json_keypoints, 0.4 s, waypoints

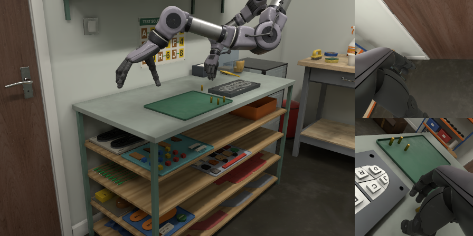R 203 -516 930, 0 2 -100, 47 88 2, 45, tips 15 19 124, 23 80 126, 5 76 125, -11 40 66, -27 37 59. L 593 424 1133, 0 0 -100, -100 0 0, 96, tips 15 12 123, 26 -105 124, 5 -106 125, -16 -106 122, -40 -102 103. Base. Camera 525 1429 1389, -5 -94 -35, -100 5 1
{"right": {"points": [202.2, -518.4, 1050.2, 187.3, -544.4, 929.6, 218.1, -487.5, 930.9], "thumb": [14.8, 18.6, 124.4], "index": [23.5, 80.2, 125.5], "middle": [5.0, 76.3, 125.3], "ring": [-11.3, 39.9, 65.9], "little": [-27.0, 37.4, 59.0]}, "left": {"points": [592.6, 424.3, 1252.8, 534.6, 424.4, 1132.8, 650.6, 424.5, 1132.8], "thumb": [15.0, 12.0, 123.1], "index": [25.9, -105.4, 124.4], "middle": [5.0, -106.2, 125.3], "ring": [-16.1, -106.3, 121.7], "little": [-39.7, -102.0, 103.2]}, "base": [0.0, 0.0, 0.000]}

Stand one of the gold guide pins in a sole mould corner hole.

{"right": {"points": [262.0, -499.0, 1041.1, 255.2, -522.0, 921.1, 268.8, -475.1, 921.2], "thumb": [14.8, 23.9, 124.5], "index": [22.8, 70.2, 125.5], "middle": [5.0, 67.6, 125.4], "ring": [-11.5, 40.0, 65.8], "little": [-26.6, 37.4, 58.2]}, "left": {"points": [592.5, 424.6, 1252.9, 534.5, 424.7, 1132.9, 650.5, 424.6, 1132.8], "thumb": [15.0, 11.9, 123.1]}, "base": [0.0, 0.1, 0.000]}
